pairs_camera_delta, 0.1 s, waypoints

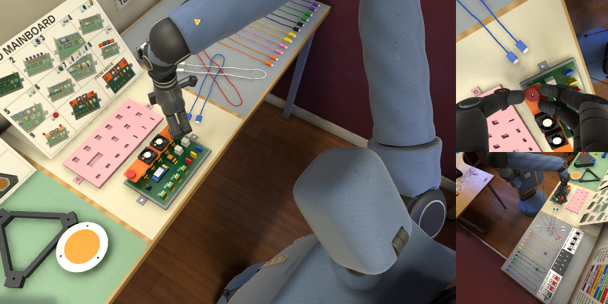R -157 -79 991, -2 52 85, 47 76 -45, 23, tips 0 -24 158, 15 22 160, -15 21 160. Base. Camera 1618, 3 -52 -85

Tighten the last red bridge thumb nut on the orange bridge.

position x=-1 y=+0 z=+0 rotation rx=+0.9 ry=-19.0 rz=-30.2 grip=+1 thumb thumb_x=+0 thumb_y=+0 thumb_z=+0 index index_x=+0 index_y=-1 index_z=+0 middle middle_x=+0 middle_y=+0 middle_z=+0 | base forward=+0 left=-1 turn_left=+0.0
